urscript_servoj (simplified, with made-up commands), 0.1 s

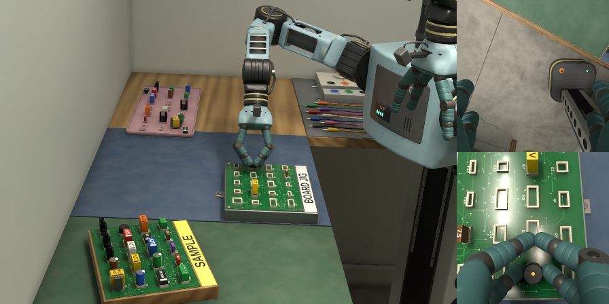R joints 115 60 -115 124 -80 51 -94, 441 -112 58, 22 44 -87, 90 -44 0, 0, tips 19 -4 131, 19 9 130, -19 17 131, -19 -16 131. L joints 168 47 -146 72 -51 115 -81, 402 403 355, 0 0 -100, 0 -100 0, 112, tips 19 66 131, 19 -66 131, -19 -66 131, -19 66 131. Torso joints 631. Base. Camera 1200 1217 755, -42 -81 -40, -90 44 5
right: servoj([2.0065, 1.0406, -2.0094, 2.1660, -1.3953, 0.8882, -1.6328])
right: rq_move(255)
right: set_thumb([0.019, -0.004, 0.131])
right: set_index([0.019, 0.009, 0.130])
right: set_middle([-0.019, 0.017, 0.131])
right: set_ring([-0.019, -0.016, 0.131])
left: servoj([2.9408, 0.8132, -2.5468, 1.2628, -0.8868, 2.0108, -1.4076])
left: rq_move(0)
left: set_thumb([0.019, 0.066, 0.131])
left: set_index([0.019, -0.066, 0.131])
left: set_middle([-0.019, -0.066, 0.131])
left: set_ring([-0.019, 0.066, 0.131])
set_torso([0.631])
set_base([0.000, 0.000, 0.0000])

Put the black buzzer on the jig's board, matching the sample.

right: servoj([2.0057, 1.0407, -2.0098, 2.1661, -1.3962, 0.8868, -1.6331])
right: rq_move(242)
right: set_thumb([0.019, -0.012, 0.131])
right: set_index([0.019, 0.014, 0.130])
right: set_middle([-0.019, 0.018, 0.131])
right: set_ring([-0.019, -0.017, 0.131])
left: servoj([2.9395, 0.8121, -2.5465, 1.2611, -0.8866, 2.0109, -1.4082])
set_base([0.000, 0.000, 0.0002])
